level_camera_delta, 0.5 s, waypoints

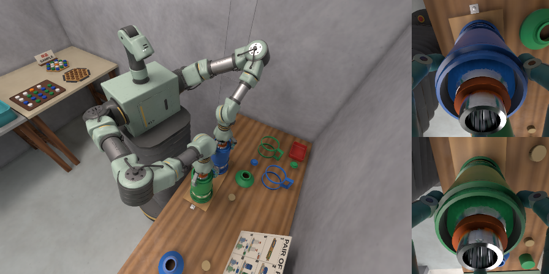R 18 805 419, 0 100 0, 45 0 -90, 98, tips 0 -58 147, 49 28 147, -49 28 147. L 117 806 594, 1 100 -1, 99 -1 -15, 98, tips 0 58 147, 49 -27 146, -49 -28 146. Base. Camera 1025, 3 78 63, 100 -4 0

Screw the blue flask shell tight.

R500503500500613500485t500530496i458477488m543476487 L500502500500606500485t500473497i462520491m539521490 B500500500
